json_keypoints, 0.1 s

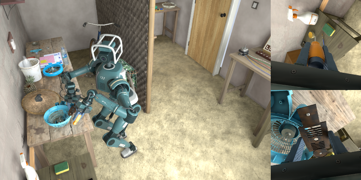R 404 39 155, 14 17 -98, -77 64 0, 58. L 443 333 309, 71 12 -70, -68 -14 -72, 28. Base. Camera 596 1409 1349, -40 -68 -62, -86 51 -1
{"right": {"points": [388.1, 19.6, 272.4, 434.5, 14.7, 155.2, 374.3, 64.2, 155.2]}, "left": {"points": [357.9, 318.4, 392.7, 426.2, 330.0, 291.9, 459.3, 336.6, 326.6]}, "base": [0.0, 0.0, 0.000]}

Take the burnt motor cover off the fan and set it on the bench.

{"right": {"points": [341.2, 37.5, 263.1, 385.5, 37.7, 146.0, 326.7, 79.2, 145.9]}, "left": {"points": [357.7, 318.4, 392.9, 435.9, 332.0, 302.2, 449.5, 334.7, 316.6]}, "base": [-0.1, 0.1, 0.000]}
